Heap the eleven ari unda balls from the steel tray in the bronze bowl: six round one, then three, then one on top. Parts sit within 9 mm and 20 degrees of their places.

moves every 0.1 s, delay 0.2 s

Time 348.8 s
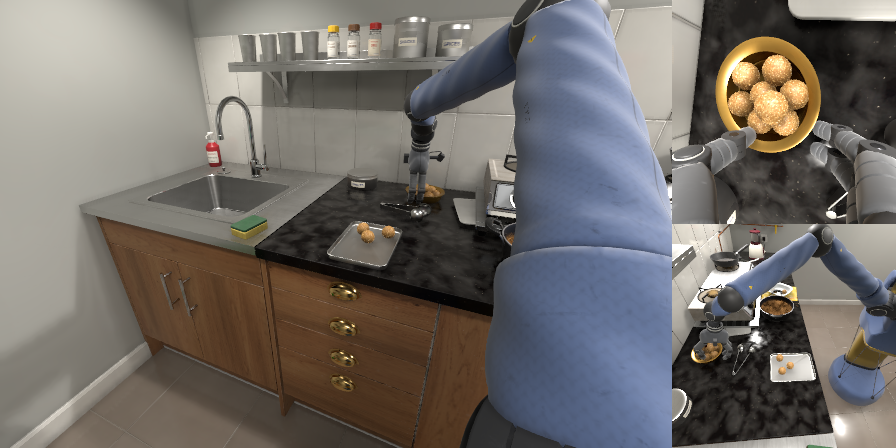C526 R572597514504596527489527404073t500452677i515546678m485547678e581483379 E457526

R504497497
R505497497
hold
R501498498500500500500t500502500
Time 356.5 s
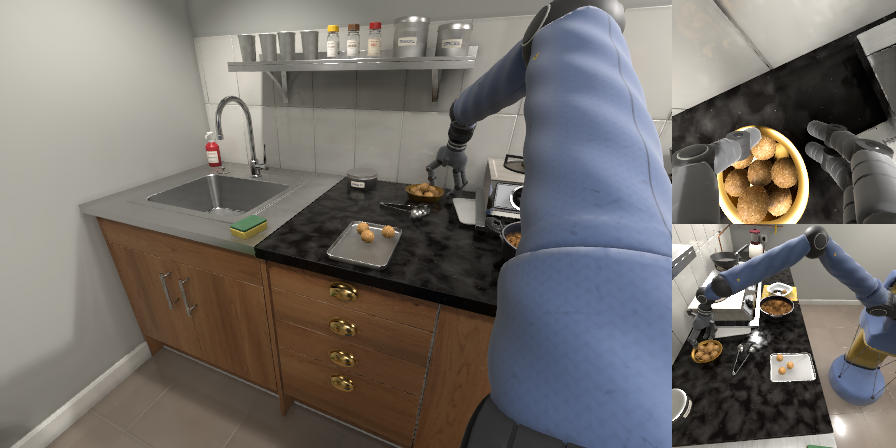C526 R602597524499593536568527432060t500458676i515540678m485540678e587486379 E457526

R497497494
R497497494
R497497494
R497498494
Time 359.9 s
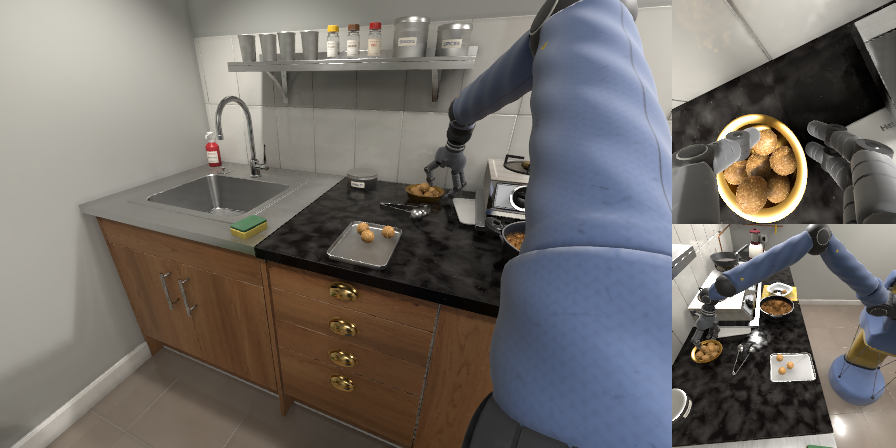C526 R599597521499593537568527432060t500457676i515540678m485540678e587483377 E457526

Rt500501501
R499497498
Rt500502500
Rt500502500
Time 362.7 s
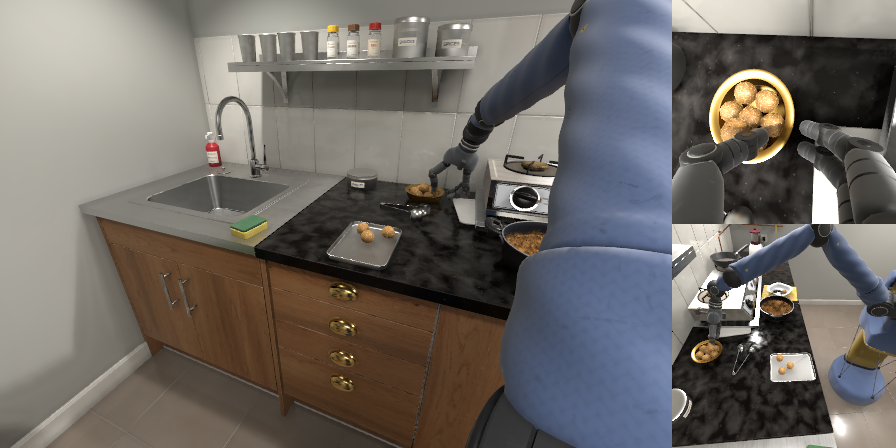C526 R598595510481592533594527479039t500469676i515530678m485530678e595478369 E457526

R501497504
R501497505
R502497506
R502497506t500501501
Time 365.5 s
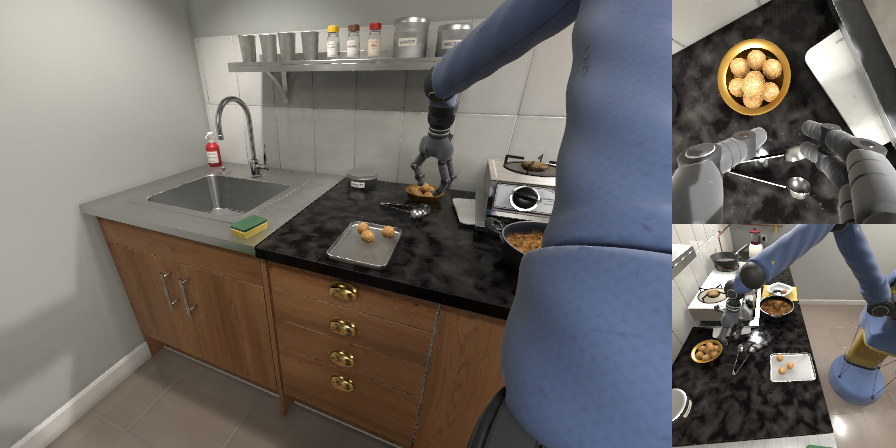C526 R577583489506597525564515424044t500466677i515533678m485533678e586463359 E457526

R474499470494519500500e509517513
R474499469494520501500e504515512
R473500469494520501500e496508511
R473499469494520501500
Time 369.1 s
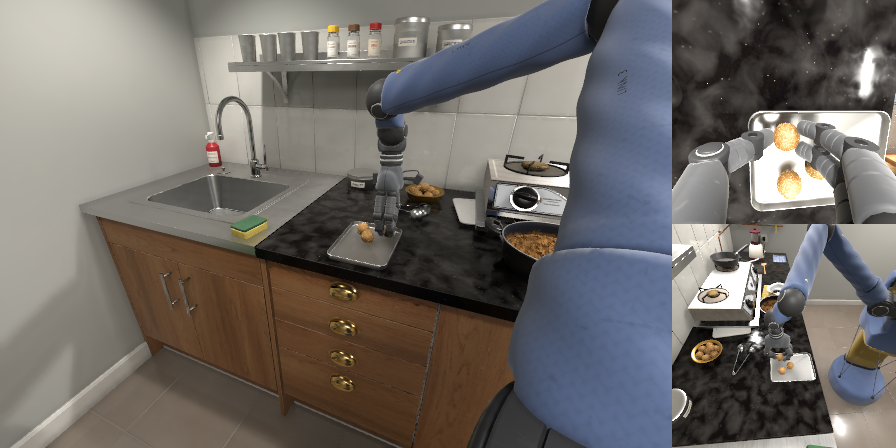C526 R538596442502599487458489410027t500476676i515526678m485525678e598477365 E457526

R495470523506518500500
R494477536506518500500
R494487543504518500500
R496494546504518500500
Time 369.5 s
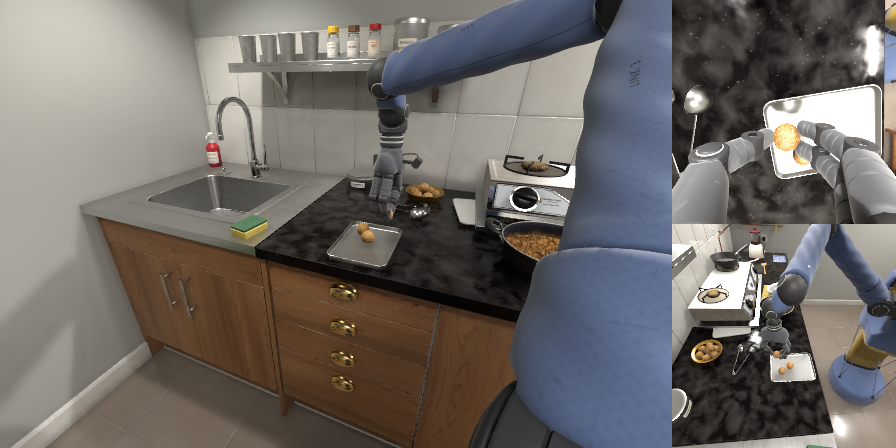C526 R536585450500600494440495420027t500476676i515526678m485525678e598474363 E457526

R500497546503519499500
R503498546503519499500
R506498546503518499500
R510498546502518499500
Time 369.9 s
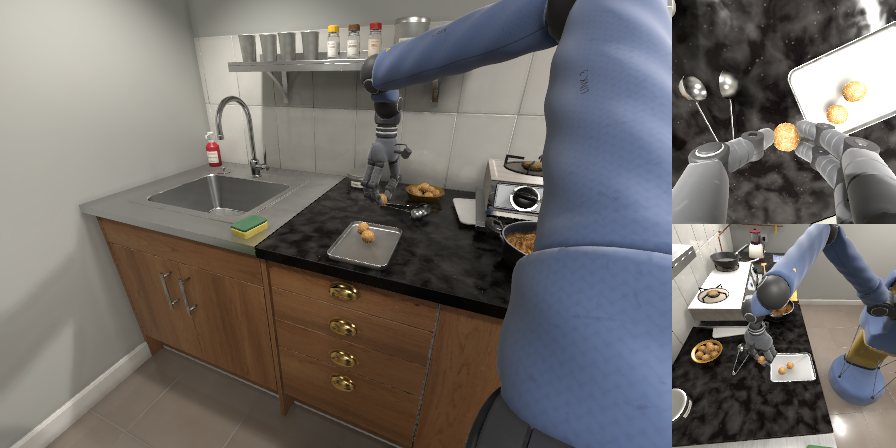C526 R536583469500600497421498439027t500476676i515526678m485525678e588476371 E457526

R514498545502518500500
R517499543502518500500
R522498541502518500500
R525498539501519500500
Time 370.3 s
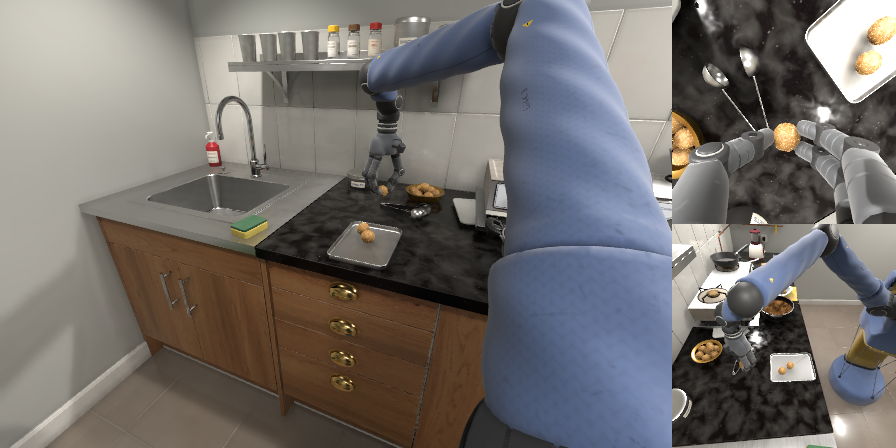C526 R540583489500600499408499461027t500476676i515526678m485525678e574481380 E457526

R529498537501518500500e463528524
R532499535502518500500
R535497531502518500500
R538498529502518500500e476541524
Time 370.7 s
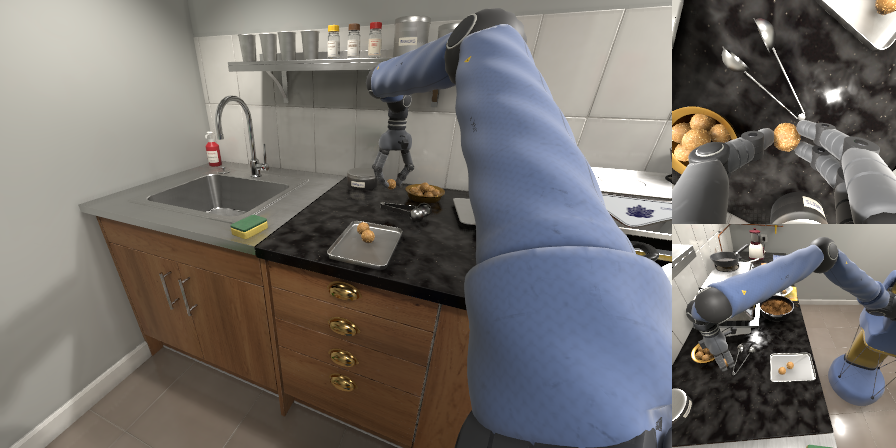C526 R551583505499600499401499487027t500476676i515526678m485525678e560490389 E457526

R539498526502518499500e483542521
R540498523503518499500e494539518
R538499519504518499500e506532513
R535499515504518499500e511525509
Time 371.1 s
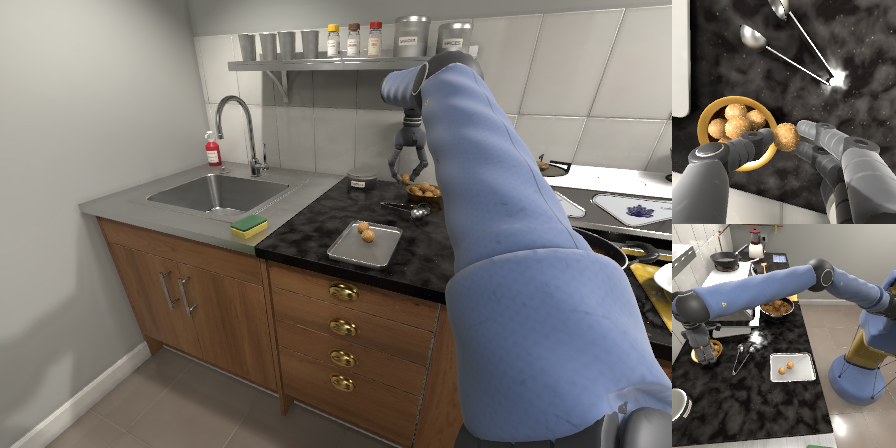C526 R567583518499600500401499514027t500476676i515526678m485525678e551503397 E457526

R527500509503516499500e511519506
R518501505503512499500e509513504
R509501501503507499500e506509503
R503499499e503509503
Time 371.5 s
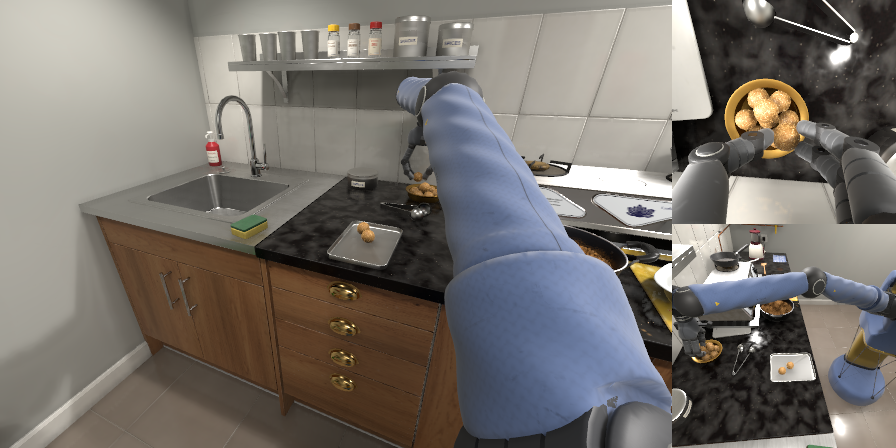C526 R580584524501600503407499537027t500476676i515526678m485525678e553511400 E457526

Re500509503
hold
hold
hold
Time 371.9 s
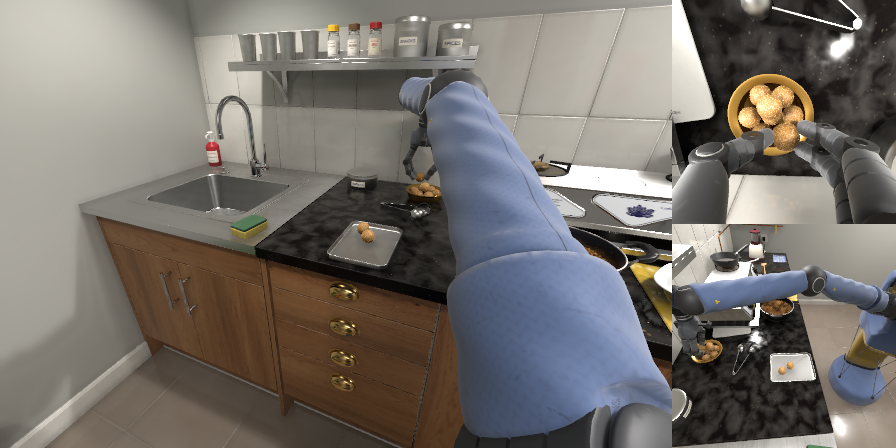C526 R581584525501600505409499541027t500476676i515526678m485525678e555511400 E457526

hold
R500498496
hold
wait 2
R502504498498500503500e503517506
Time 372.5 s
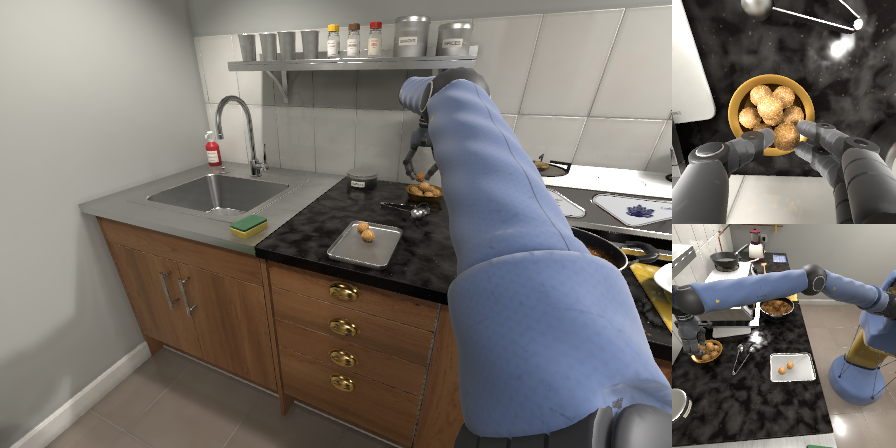C526 R581584525501600506409499541027t500476676i515526678m485525678e555510399 E457526

R505510498497500505500e508523508
R506514498497500506500e510528509
R504512499497500506500e511529509
R501507498498499506500e509525507
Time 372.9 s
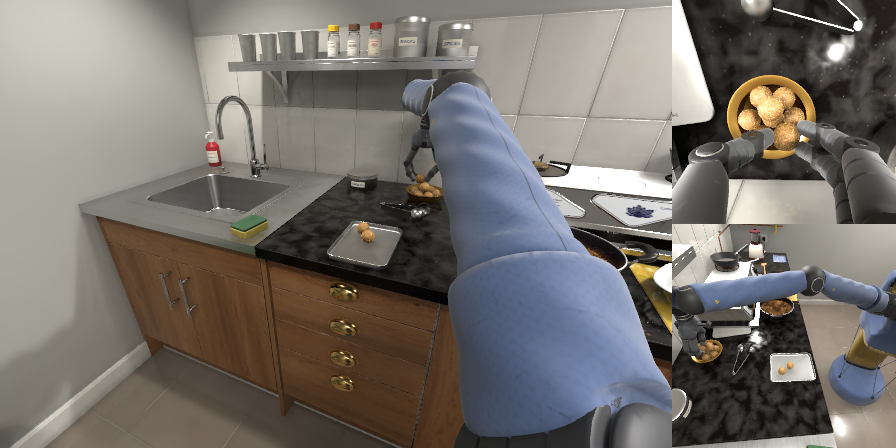C526 R582586525498600503409497541027t500476676i515526678m485525678e557512400 E457526

R501504497498500504500e508521506
R500501497t500506498i500494498e505517505
R500499497500500501500
hold
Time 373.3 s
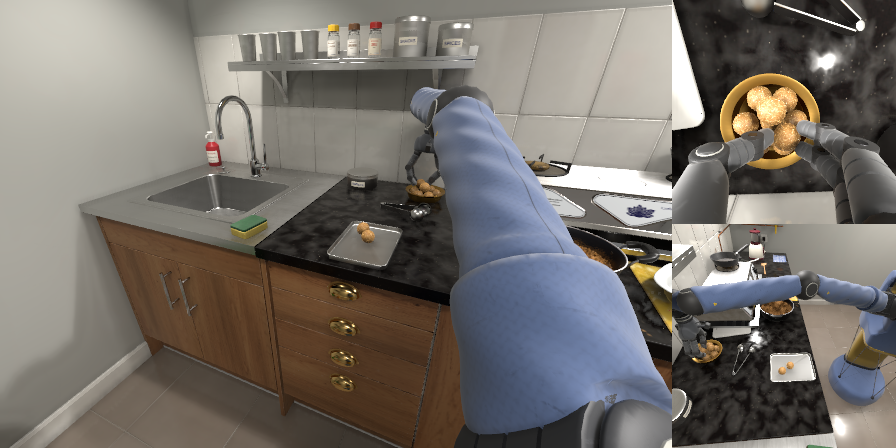C526 R583591525491600499409492541027t500476676i515526678m485525678e560517401 E457526

Rt500505499i500496499m500494498
Rt500503500i500498500m500496499
R499499498t500501500i500499500m500499500
Rt500500499i500501500m500501500e502510503
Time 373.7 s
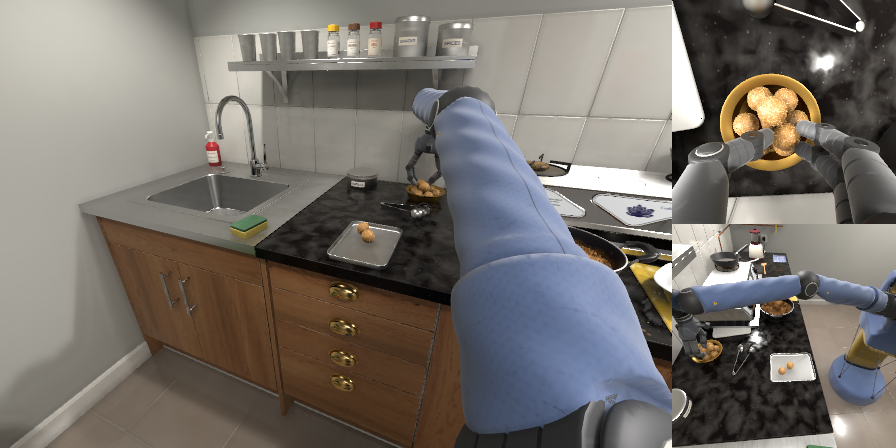C526 R583591525490599499409491541027t500476676i515525677m485525678e561517401 E457526

R500500497t500499499i500502500m500502500
Rt500497500i500504500m500504500
R499498497t500496500i500504500m500504500
R499496498t500492500i500507500m500507500
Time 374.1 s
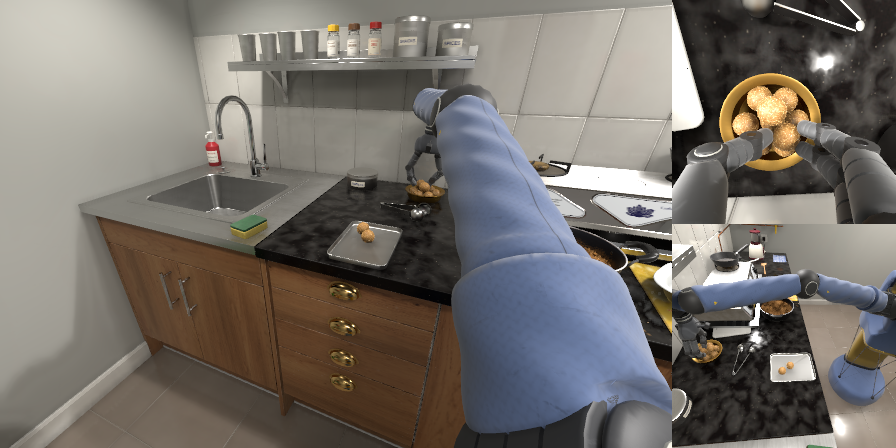C526 R583591525490599499409491541030t500475676i515527678m485527678e561516401 E457526

R499488497i500504500m500504500
R498481495
R490478486498500502500
R482480475496501503500
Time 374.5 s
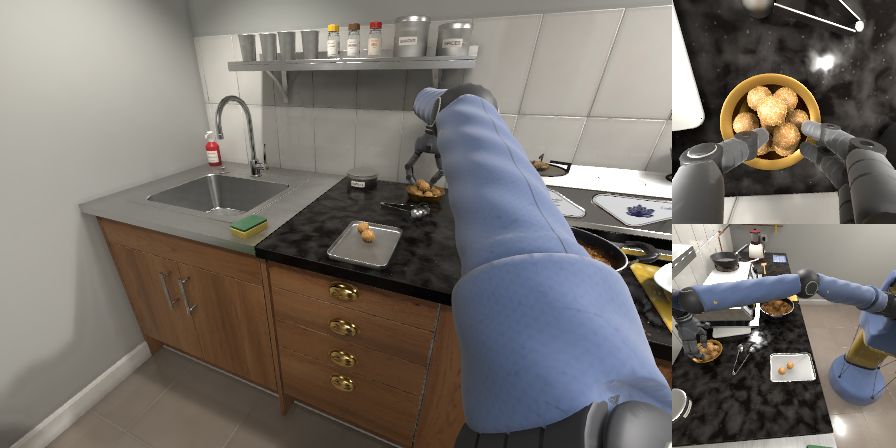C526 R583590525490599499409491541043t500467676i515533678m485533678e561516401 E457526

R475486465494501504500
R470492459494501504500
R467497457494502504500
R466498455493502504500
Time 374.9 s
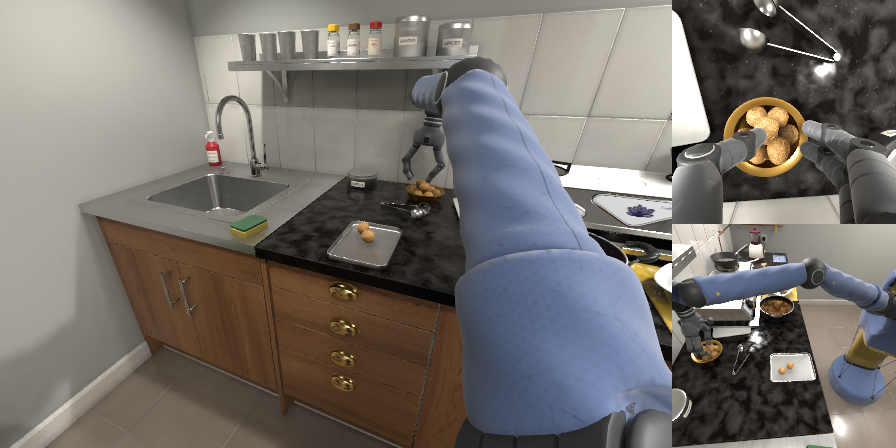C526 R577583517486599494410490542045t500466676i515533678m485533678e561503396 E457526

R467499455493501505500
R466499455493501505500
R466499455493501505500
R466499455493501504500
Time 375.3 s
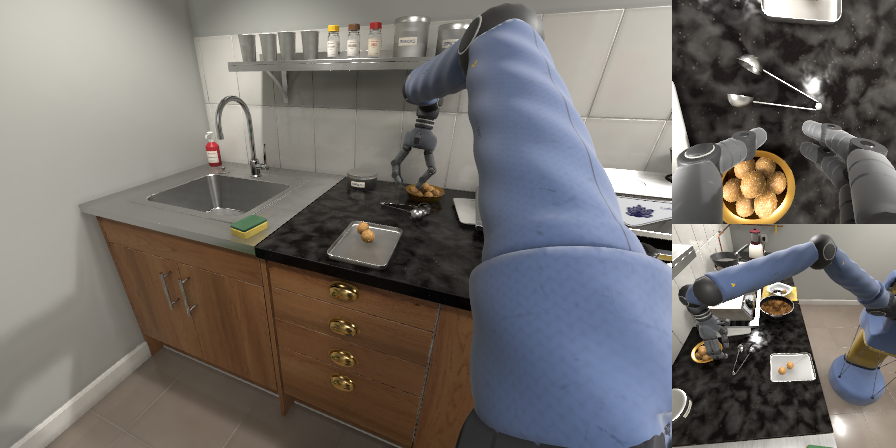C526 R563583499481597487411488545045t500466676i515533678m485533678e567487386 E457526

R466499454493501505500
R466499454493502505500
R466499455493502505500
R465500455493501505500
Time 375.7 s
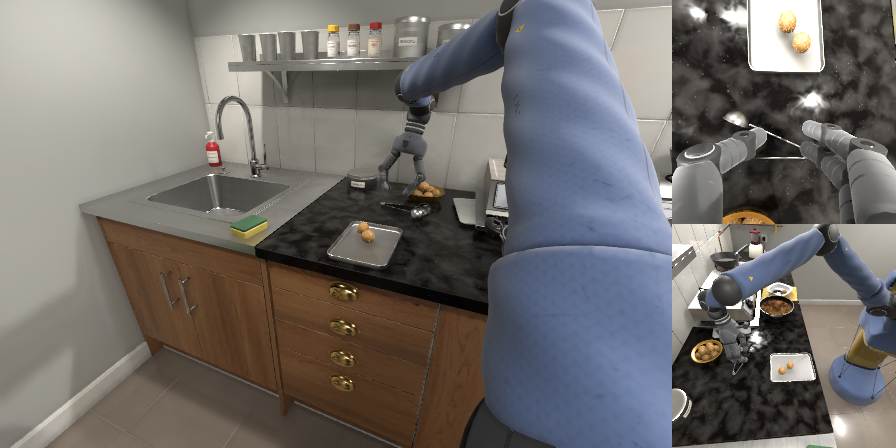C526 R548582480475594479413487547045t500466676i515533678m485533678e577479378 E457526

R465500455493501506500
R466501456494501506500
R470504459494501505500
R474507465494501505500
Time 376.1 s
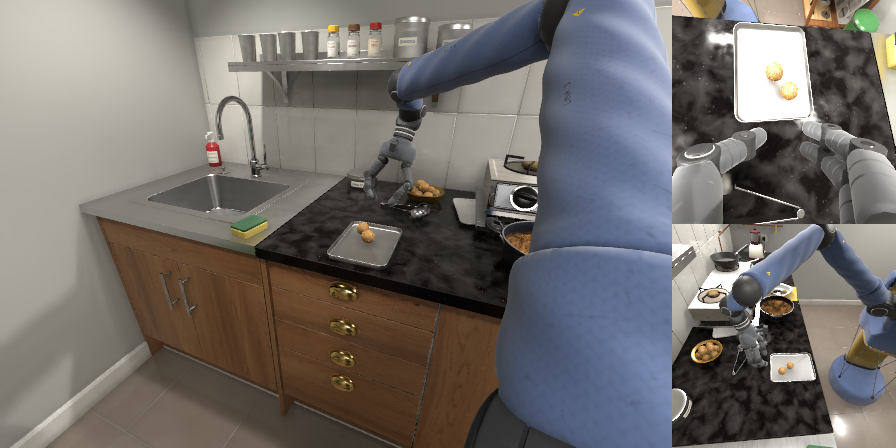C526 R534583462468591472415486550045t500466676i515533678m485533678e590479372 E457526

R481510476494501505500
R489512485495501504500
R495508493
hold
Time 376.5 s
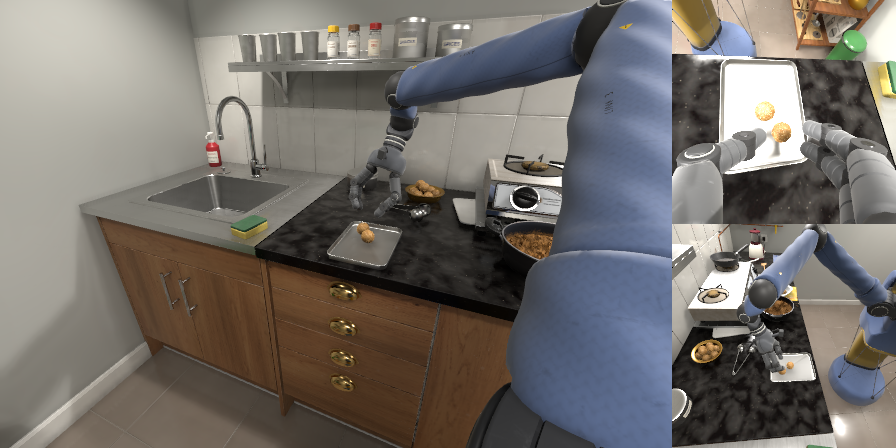C526 R523585448462586466416484552045t500466676i515533678m485533678e601486371 E457526

R500498498499500501500
R500499498
hold
hold
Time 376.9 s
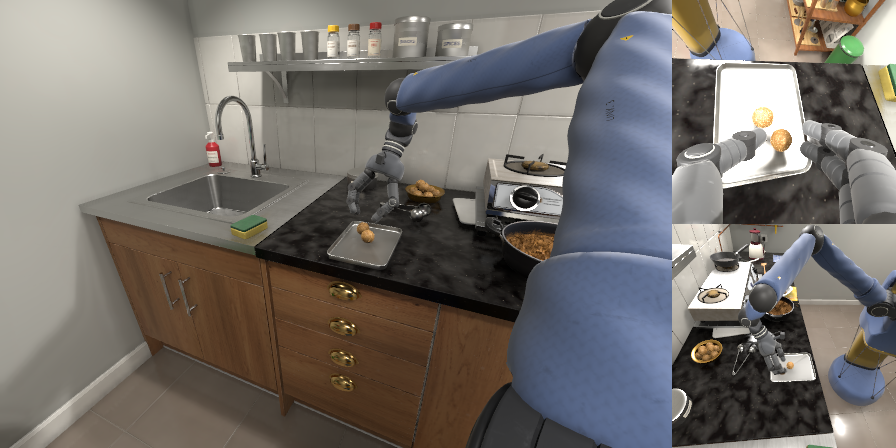C526 R522587447460584464417484553045t500466676i515533678m485533678e603489372 E457526

hold
R500498499
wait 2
R500498499
hold
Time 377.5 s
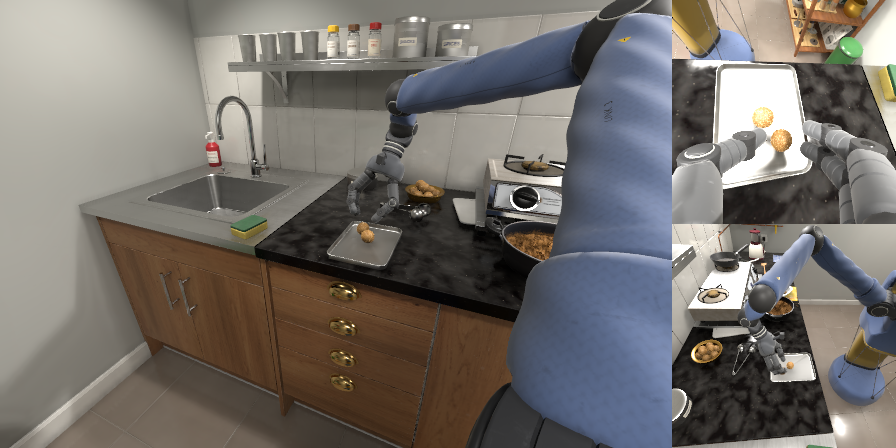C526 R522588447460584463417484554045t500466676i515533678m485533678e603489372 E457526

hold
R499499498504501493500
R497499498507503487500
R495498496509504483500
R496499497509504483500
R497500497509503483500
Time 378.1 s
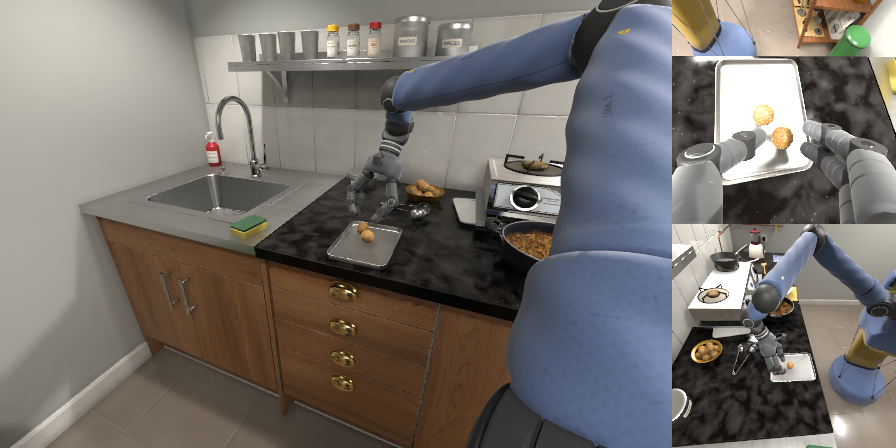C526 R521588447467589468417489554045t500466676i515533678m485533678e600486371 E457526

R496500497508503483500
R496500497508503483500e463476498
R496500497508503484500
R497498498506502489500
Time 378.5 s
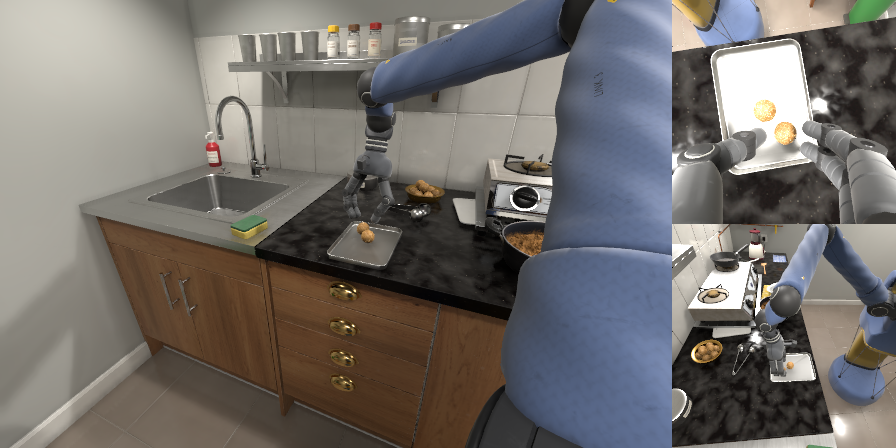C526 R521589447488597481419502558045t500466676i515533678m485533678e590476370 E457526

hold
R501499499
hold
R500500498t500504500i500496500m500495500
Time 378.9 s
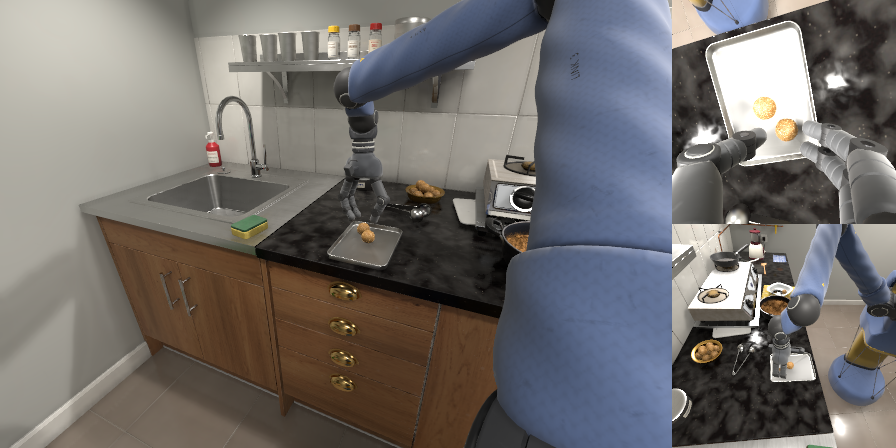C526 R520590447504599489421510561045t500466676i515533678m485533678e581470369 E457526

R500510498t500505500m500494500
R501521498i500496500m500494500
R501522499t500505500i500496500m500494500
R500514499t500505500i500496500m500494500
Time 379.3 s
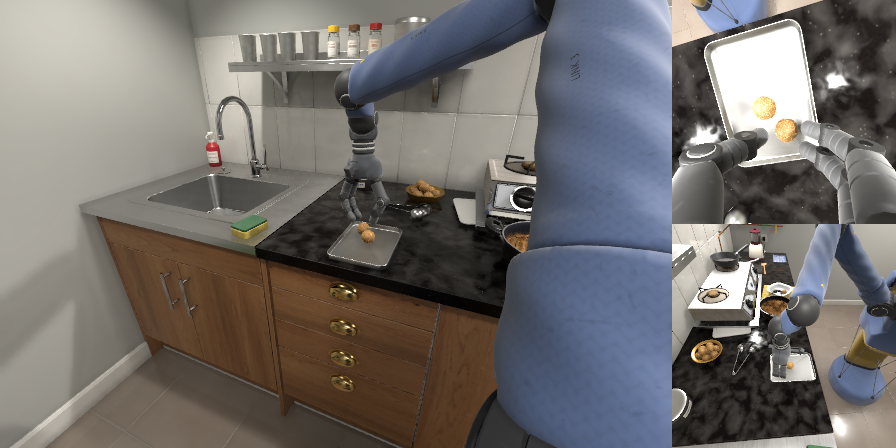C526 R520591447503599489421510561039t500469676i515530678m485529678e581470369 E457526

Rt500505500i500496500m500494499
R500499498t500499500i500496500m500499499
Rt500502499i500499500m500498499
R500499499t500505498i500498499m500496499
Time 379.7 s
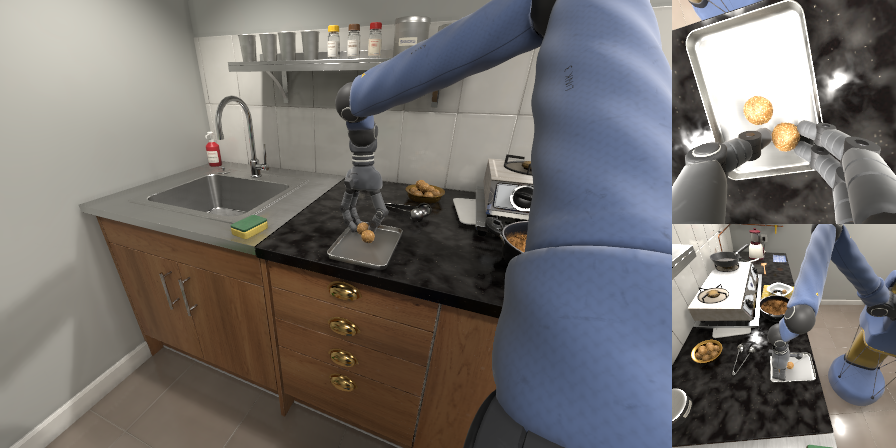C526 R520598446503599488421510561030t500473677i515526678m485524679e582474371 E457526

Rt500508498i500497499m500494499
Rt500506498i500498499m500495499
hold
R500497499t500505499
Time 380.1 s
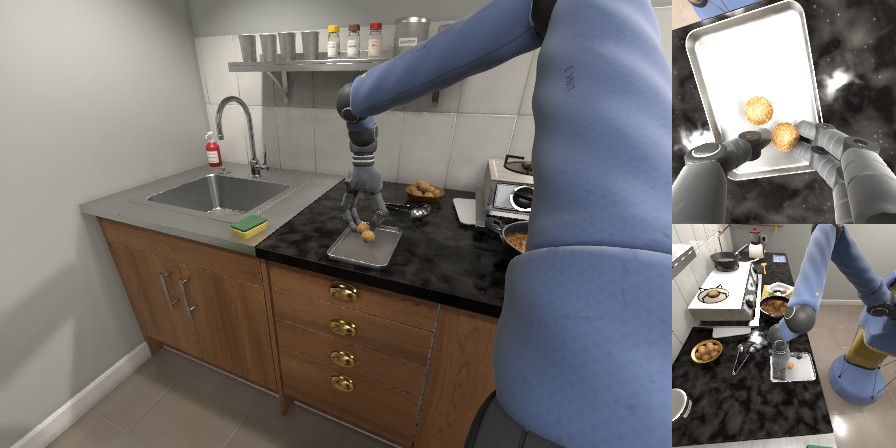C526 R520599446503599488421510561029t500474676i515525678m485524678e582474372 E457526

R500490499i500497499
R500481499500501501500
R503469501499507505500
R508462505498513508500t500506498m500495498
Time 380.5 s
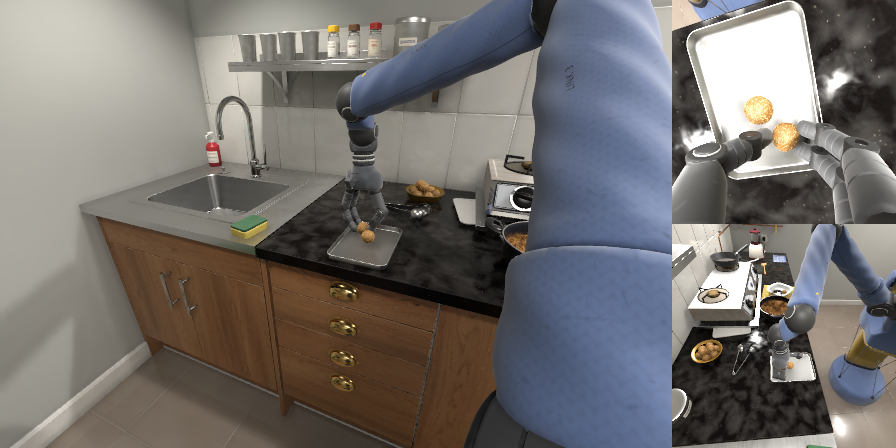C526 R521597446503599488421510561028t500474676i515526678m485524678e582473371 E457526

R519462514498516511500i500496499m500494498
R527468525498516511500t500507498
R535480533499516511500t500508498i500495499m500493498
R538491537500516511500
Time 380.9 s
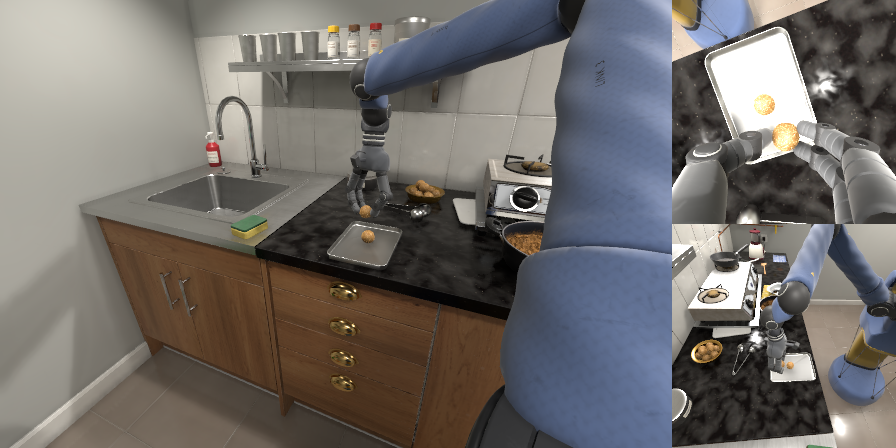C526 R524584450491599487431503572028t500474676i515525677m485523678e592474367 E457526

R541498537501516511500
R542499538501516511500
R541498537502516511500
R540498537503517510500
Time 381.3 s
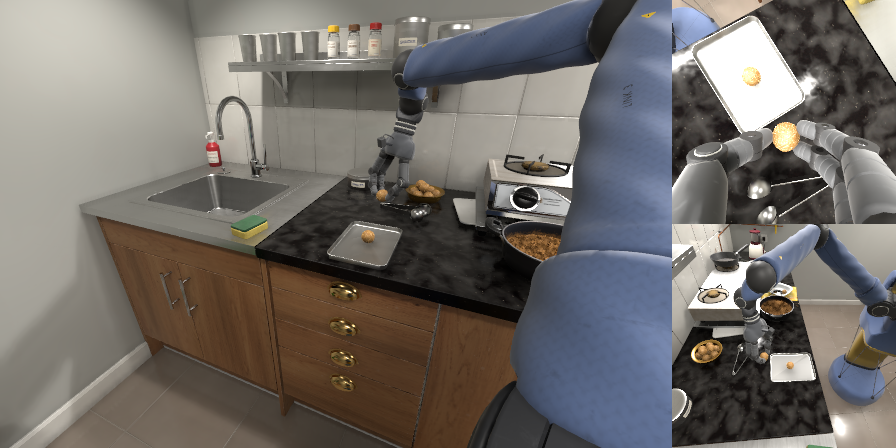C526 R538579465472596490449494586027t500475676i515525678m485523678e605484368 E457526

R540499537504517510500e527535502
R540499537505516510500e525535502
R541499537505516510500e525538502
R540499537505516510500e522537503
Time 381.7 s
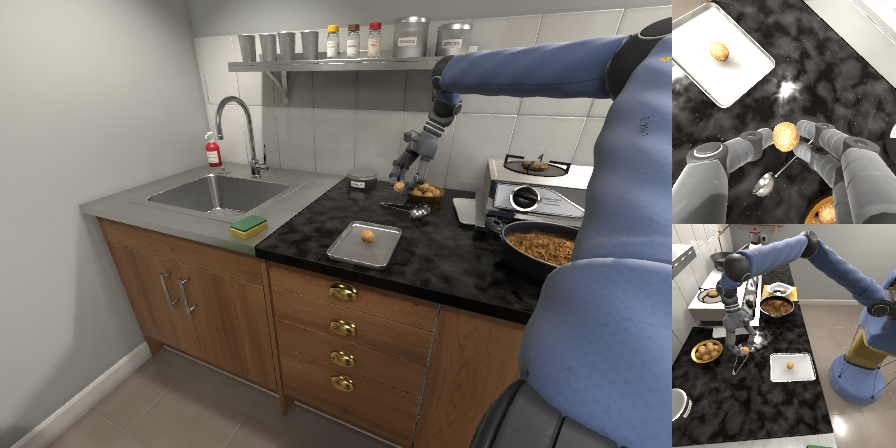C526 R554579482457590501473486595027t500475676i515525678m485523678e616497369 E457526

R539499537505514508500
R538499536505511506500
R533498533e484503514
R530498531502503501500e472492518
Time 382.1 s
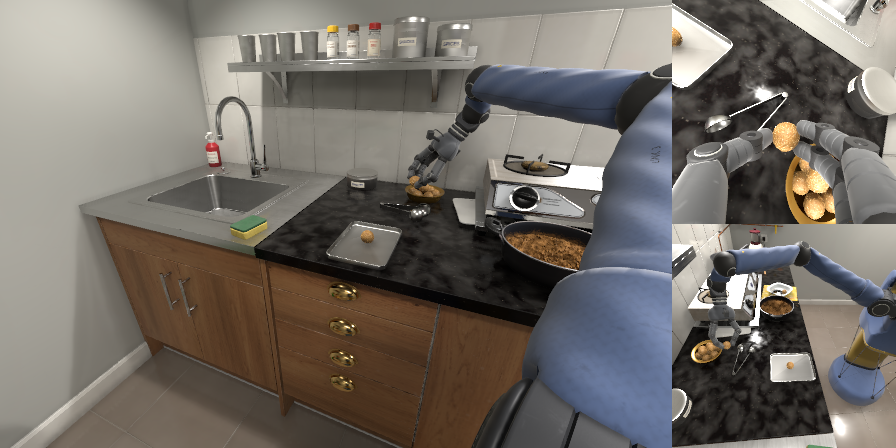C526 R570579498446583516496479598027t500475676i515525678m485523678e624510369 E457526

R526497529502501499500e467491521
R526499527e469501523
R523502524e474510522
R517507517e482517519
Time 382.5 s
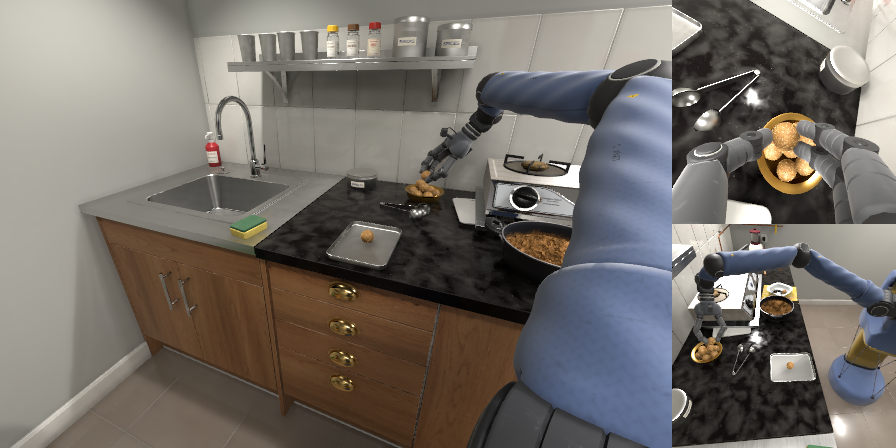C526 R584580512444581521502477597027t500475676i515525678m485523678e615508375 E457526

R510507509e490517514
R504503503e496512508
R500499499501500500500
hold
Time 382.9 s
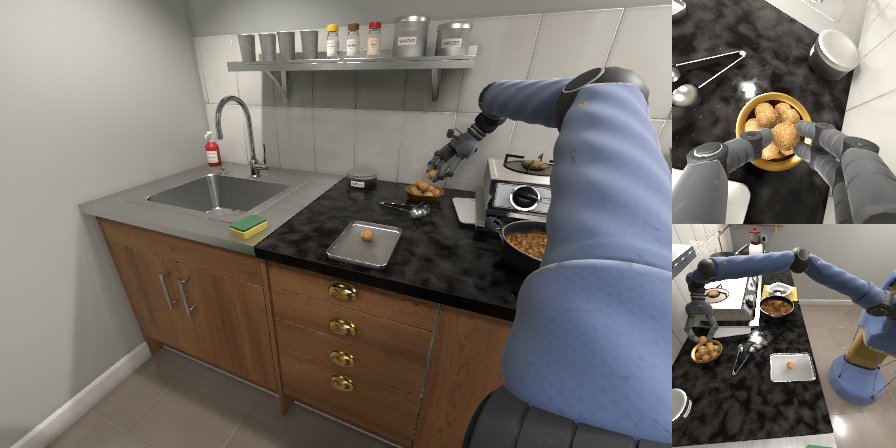C526 R592583520445581521502476597027t500475676i515525678m485523678e608511382 E457526

hold
R498506498
R497513498
R497516498
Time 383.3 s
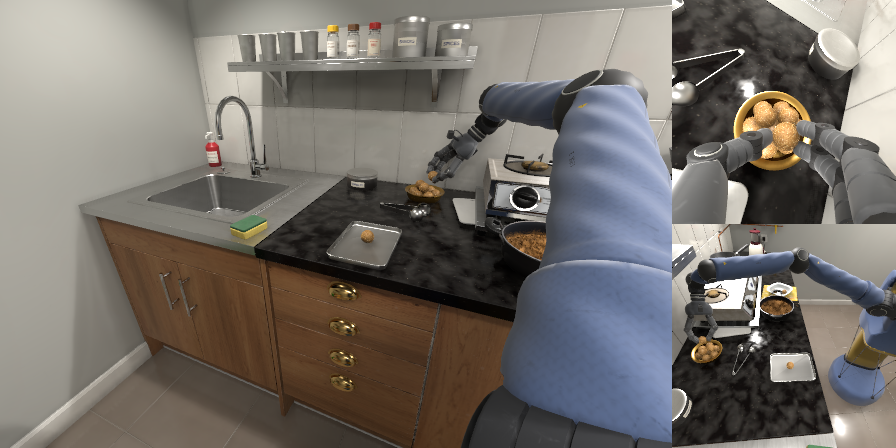C526 R592583521445581521502476597027t500475676i515525678m485523678e608511382 E457526

R497513498
R498509498
R499505498
hold
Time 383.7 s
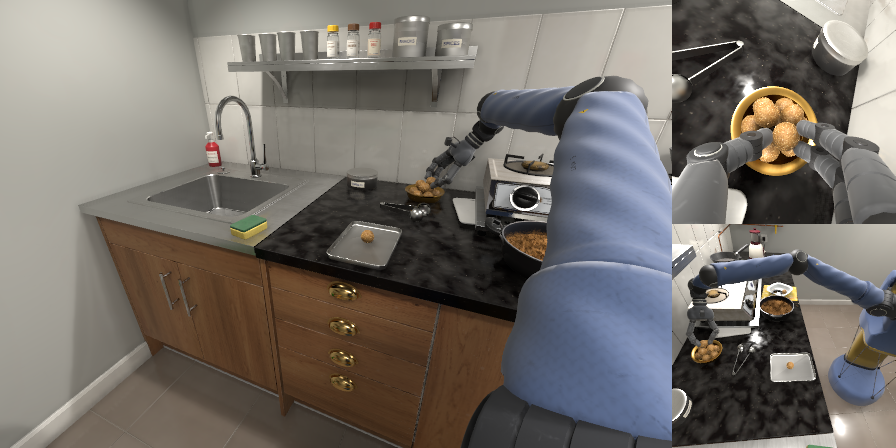C526 R591589521445581521502476597027t500475676i515525678m485523678e609514382 E457526

hold
R499498497
hold
hold
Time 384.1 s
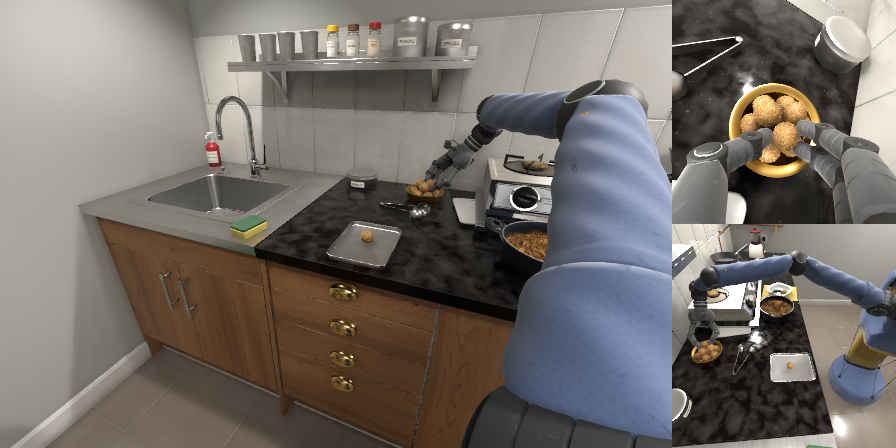C526 R591591521445581522502476597027t500475676i515525678m485523678e610515382 E457526

hold
hold
R499499498
hold
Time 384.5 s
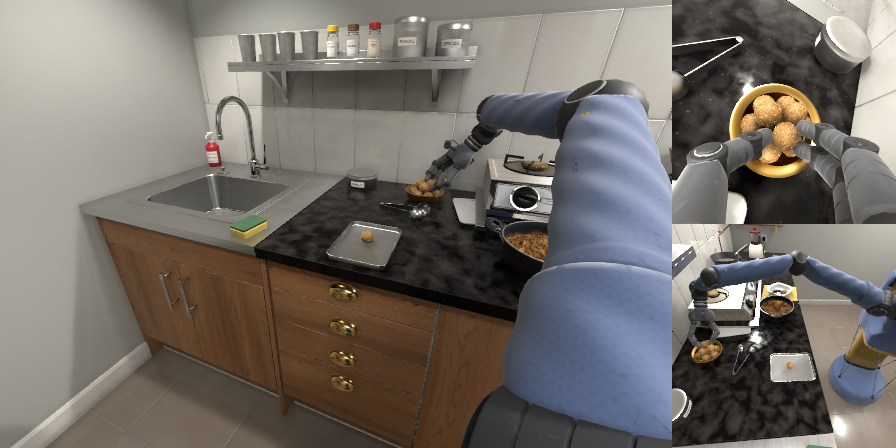C526 R591591521445581522502476597027t500475676i515525678m485523678e610515382 E457526

hold
hold
Rt500505498i500496499m500495499
Rt500502500i500499500m500498500
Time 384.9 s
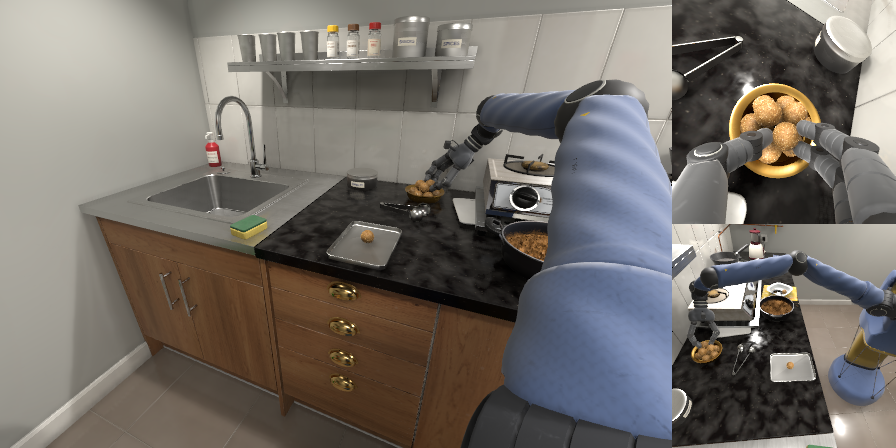C526 R591591521445581522502476597027t500475676i515525678m485523678e610515382 E457526

Rt500499500i500501500m500501500
Rt500498500i500502500m500502500
Rt500497500i500504500m500503500
Rt500496500i500505500m500504500
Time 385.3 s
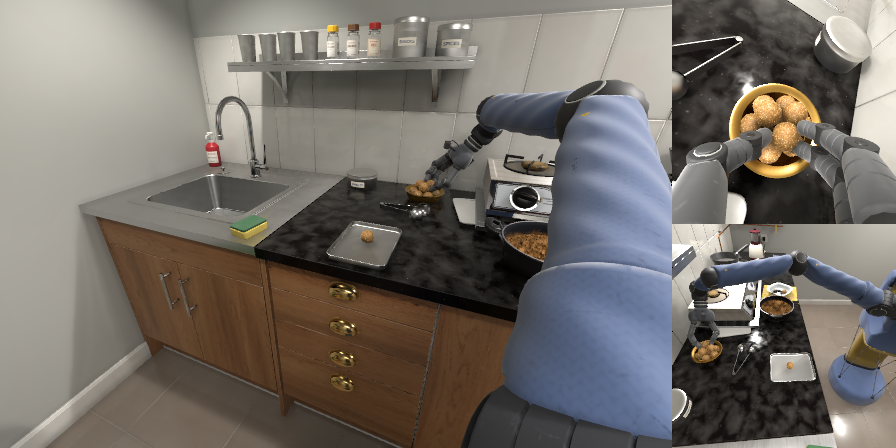C526 R591591521445581522502476597030t500473677i515526678m485525678e610515382 E457526

Rt500494500i500505500m500508500
hold
Ri500502500m500504500
Rt500498500
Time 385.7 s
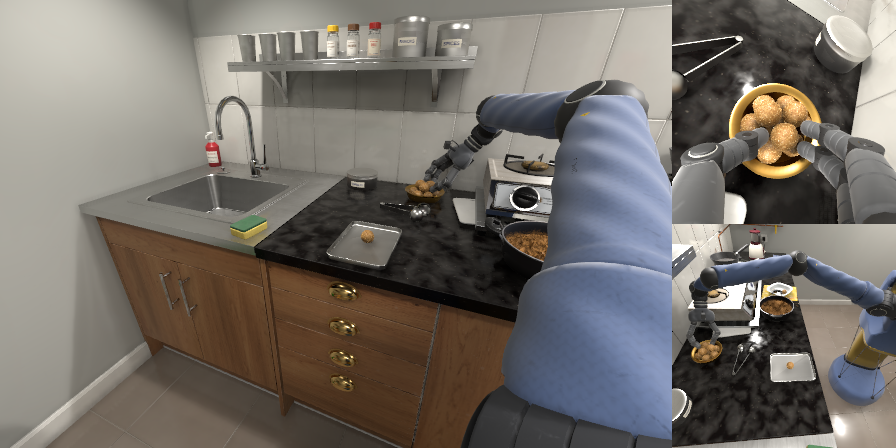C526 R591592521445581522502476597041t500468677i515531678m485531678e610515382 E457526

hold
R500497497t500498500
R501495497
R501492497
R502488497
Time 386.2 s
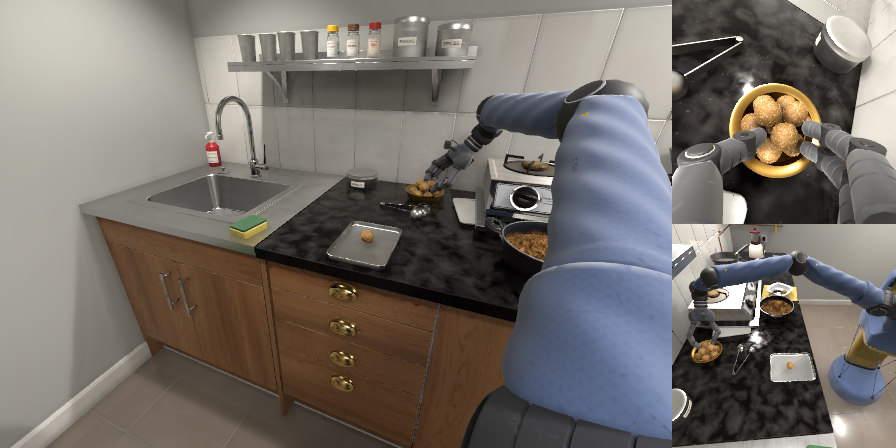C526 R591591521445581521502476597045t500465677i515533678m485533678e610515382 E457526

R503484496t500501500
R505480497
R507477501
R508478505
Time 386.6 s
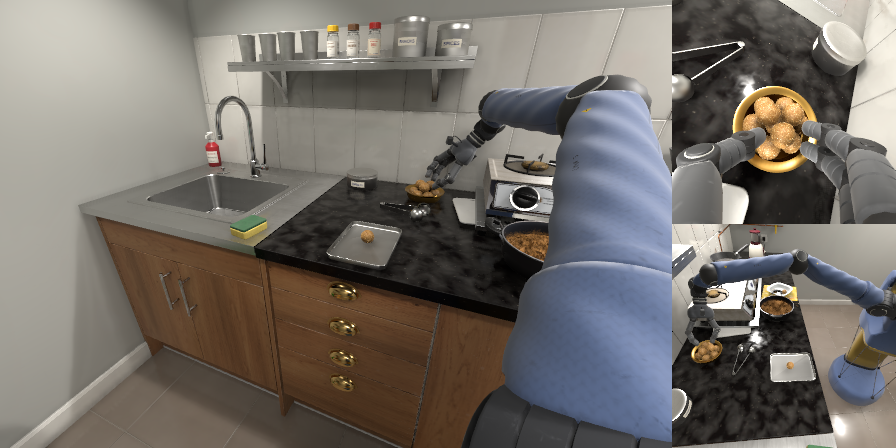C526 R592587520445580522502476597045t500465677i515533678m485533678e610513381 E457526

R505485504
hold
hold
hold
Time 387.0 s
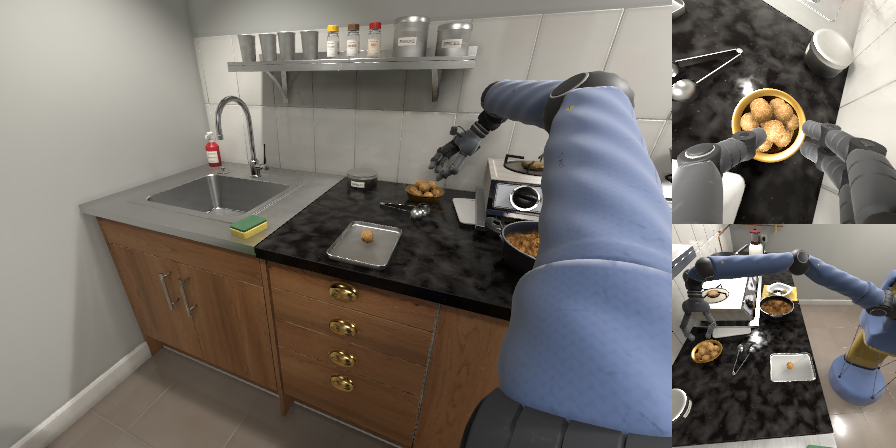C526 R595580522445581521502476597045t500466677i515533678m485533678e605512384 E457526

hold
hold
R499498497
hold
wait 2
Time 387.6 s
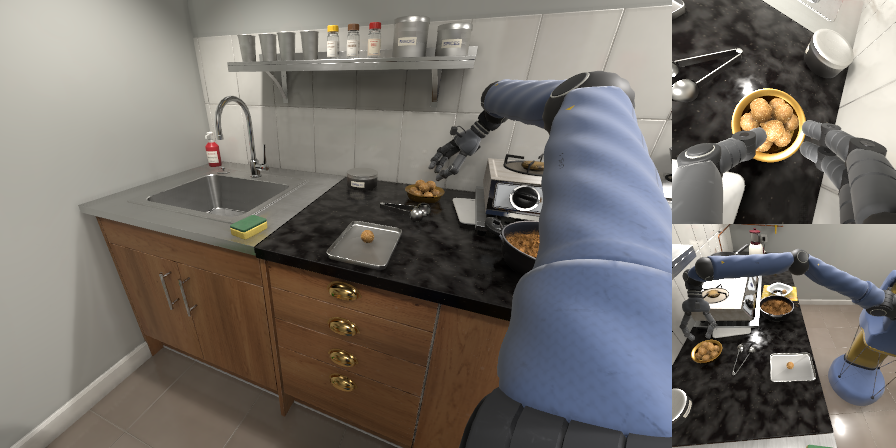C526 R595580522445581521502476597045t500466677i515533678m485533678e605512384 E457526

R499491496
R497485493
R489487485
R482494477e515495488
R479498471e522502486
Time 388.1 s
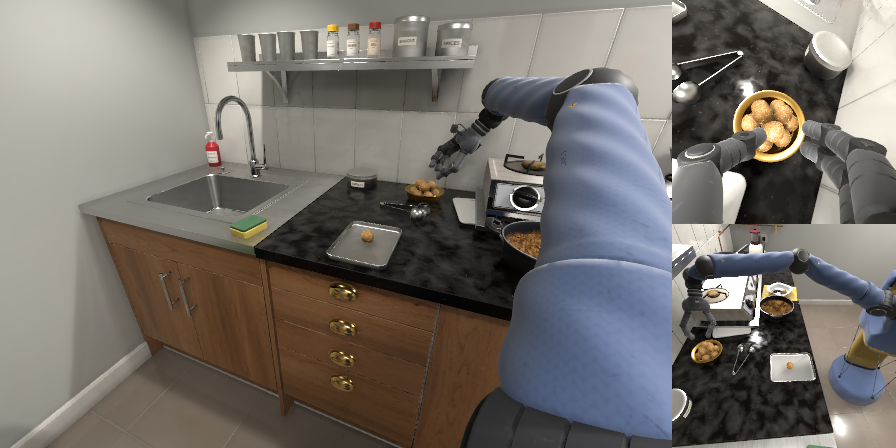C526 R595578521445581522502476597045t500466677i515533678m485533678e605510382 E457526

R478499469e525509487
R476499468e526513488
R472498464499495495500e516504490
R468497460498489490500e503489490
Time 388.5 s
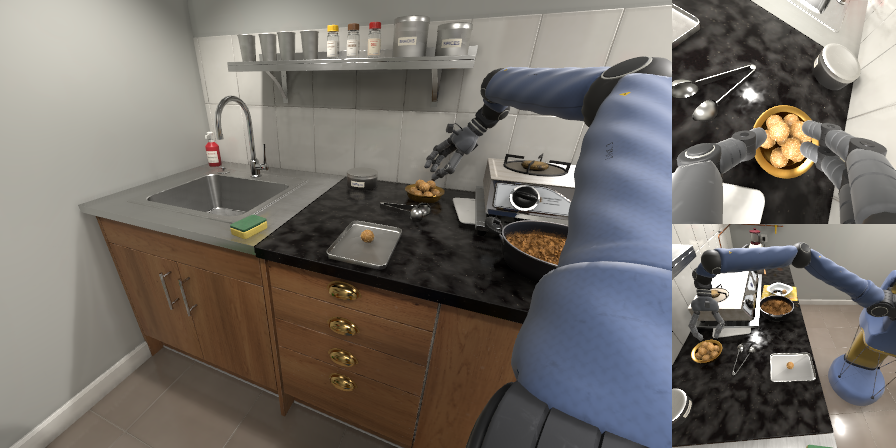C526 R586576512445580523503475597045t500466677i515533678m485533678e617508374 E457526

R465496457499486488500e496477491
R464497457499486487500
R465499457500486487500
R465498458501486488500
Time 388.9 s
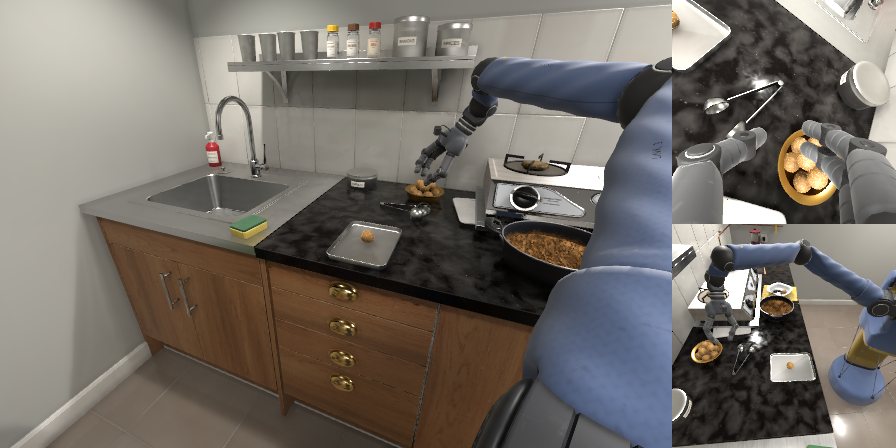C526 R574576496452586517489475596045t500466677i515533678m485533678e624506367 E457526

R466498457502486488500
R465498457502486488500
R465498457503486488500
R465498458504486489500e491477490
